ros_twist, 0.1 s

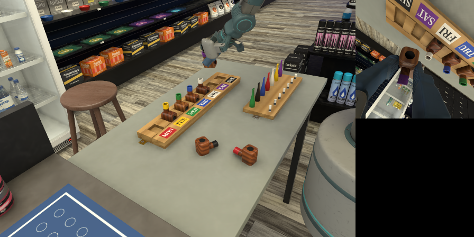R 691 -43 154, 64 9 -77, -46 84 -28, 37. Base. Camera -75 642 559, 69 -47 -55, -60 -80 -8

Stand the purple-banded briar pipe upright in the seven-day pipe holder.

twist: {linear: {x: -0.004, y: -0.084, z: -0.063}, angular: {x: 0.66, y: -0.11, z: -0.33}}
gripper: {position: 0.000}
cmd_vel: {linear: {x: 0.000, y: 0.000}, angular: {z: 0.00}}
